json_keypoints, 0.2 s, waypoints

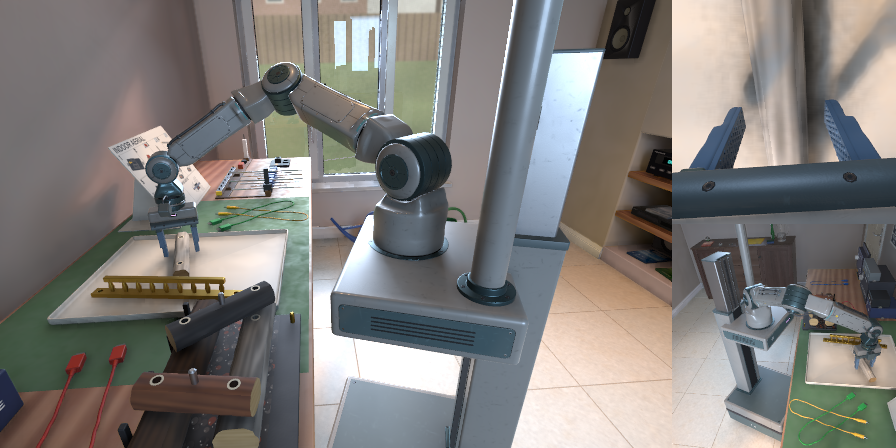R 651 -19 24, 0 1 -100, 81 58 0, 66. Base. Camera 30 674 461, 24 -88 -41, -97 -26 -2
{"arm": {"points": [650.8, -19.7, 144.4, 615.9, -44.2, 24.2, 685.7, 6.1, 24.5]}, "base": [0.0, 0.0, 0.000]}

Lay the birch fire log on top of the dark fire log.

{"arm": {"points": [650.8, -19.8, 144.1, 630.5, -33.7, 24.1, 671.1, -4.4, 24.2]}, "base": [0.1, 0.0, 0.000]}
